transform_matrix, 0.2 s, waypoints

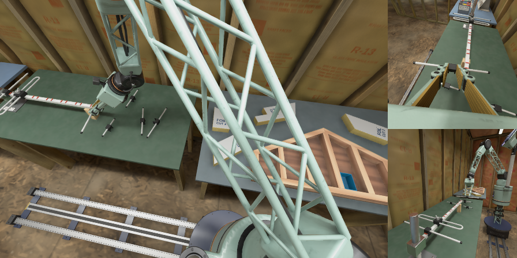R 481 799 173, -9 75 -66, 99 11 -1, 27. Base. Camera 49 223 799, 54 10 -84, 18 -98 0
matrix: -0.066 0.994 -0.089 0.481 0.657 0.111 0.746 0.799 0.751 -0.009 -0.660 0.173; gripper: 0.027
base: 0.000 0.000 0.000

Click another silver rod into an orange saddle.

matrix: -0.056 0.996 -0.066 0.490 0.649 0.086 0.756 0.856 0.759 0.000 -0.651 0.180; gripper: 0.000
